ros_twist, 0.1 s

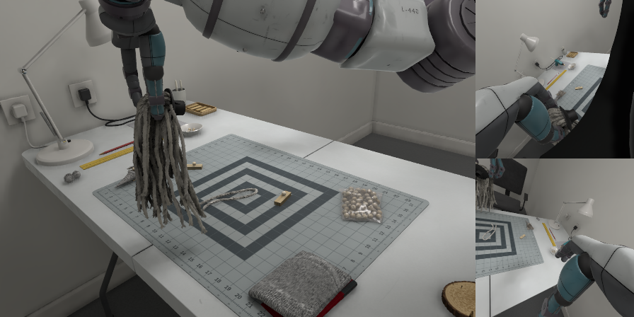R 677 -165 1044, 0 0 -100, 100 0 0, 119, tips 21 -14 152, 30 130 154, 6 130 155. L 987 351 1024, 0 -1 -100, -45 89 -1, 44, tips 23 -27 155, 31 -82 157, 6 -100 155. Camera 810 932 1194, 6 -90 -44, -100 -3 -7

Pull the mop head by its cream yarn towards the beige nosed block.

right_twist: {linear: {x: 0.000, y: 0.000, z: 0.000}, angular: {x: 0.00, y: 0.00, z: 0.00}}
right_gripper: {position: 0.119}
right_thumb: {thumb_x: 0.000, thumb_y: 0.000, thumb_z: 0.000}
right_index: {index_x: 0.000, index_y: 0.000, index_z: 0.000}
right_middle: {middle_x: 0.000, middle_y: 0.000, middle_z: 0.000}
left_twist: {linear: {x: 0.001, y: -0.003, z: 0.008}, angular: {x: 0.00, y: 0.00, z: 0.00}}
left_gripper: {position: 0.029}
left_thumb: {thumb_x: 0.000, thumb_y: 0.000, thumb_z: 0.000}
left_index: {index_x: 0.000, index_y: 0.000, index_z: 0.000}
left_middle: {middle_x: 0.000, middle_y: 0.000, middle_z: 0.000}
